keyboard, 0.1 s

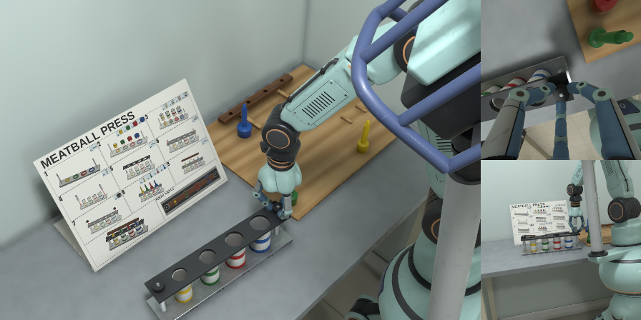R 82 1012 810, 0 100 -1, 99 0 -17, 22, tips 0 -18 147, 17 10 146, -17 10 146. Base. Camera 1128, 0 73 69, 100 0 0

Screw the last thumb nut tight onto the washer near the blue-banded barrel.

> x15 thumb 0 -1 1 index 1 0 1 middle -1 1 0
